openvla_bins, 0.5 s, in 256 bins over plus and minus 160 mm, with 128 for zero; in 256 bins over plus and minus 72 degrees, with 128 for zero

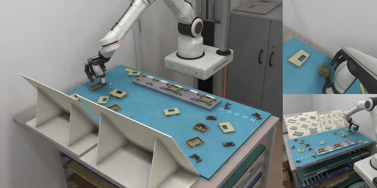R -237 -54 1877, 5 86 51, -65 -36 67, 30, tips 23 31 156, 23 102 158, 9 62 105, -14 57 94, -30 55 84. Base. Camera 904, -7 -87 -50

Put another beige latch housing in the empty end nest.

124 142 133 128 128 128 55 128 128 128 128 128 128 128 128 128 128 128 128 128 128 128 128 128 128
